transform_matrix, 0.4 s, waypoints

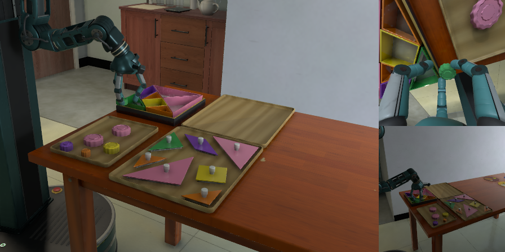R 351 -4 69, 0 -1 -100, -91 -42 0, 42, tips 0 -29 152, 26 15 153, -26 15 153. Base. Camera 828 -1194 530, -19 90 -40, 97 23 4
matrix: 0.417 -0.909 0.000 0.351 -0.909 -0.417 -0.011 -0.004 0.010 0.004 -1.000 0.069; gripper: 0.042; thumb: 0.000 -0.029 0.152; index: 0.026 0.015 0.153; middle: -0.026 0.015 0.153
base: 0.000 0.000 0.000

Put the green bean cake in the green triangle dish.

matrix: 0.480 -0.877 0.002 0.362 -0.877 -0.480 0.004 0.060 -0.002 -0.004 -1.000 0.069; gripper: 0.041; index: 0.024 0.014 0.152; middle: -0.026 0.015 0.152
